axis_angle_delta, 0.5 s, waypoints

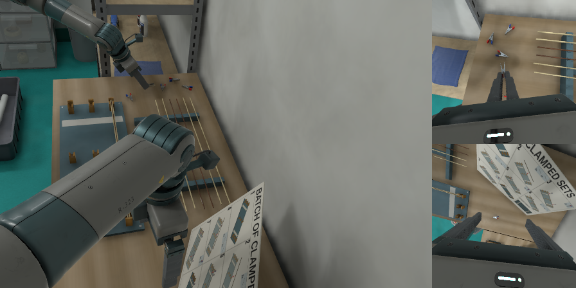R 396 -493 303, 0 0 -100, 0 -100 0, 128. L 621 341 42, 49 6 -87, 16 -99 1, 9. Base. Camera 271 -829 917, 38 62 -69, 90 -41 14

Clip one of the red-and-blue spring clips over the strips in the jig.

right position: 0.0 0.0 0.0; rotation: 0.08 -1.00 -0.01 0.1
left position: -6.1 -15.1 4.5; rotation: -0.79 0.39 0.46 34.8; gripper: 0.7
base: 0.0 0.0 0.0
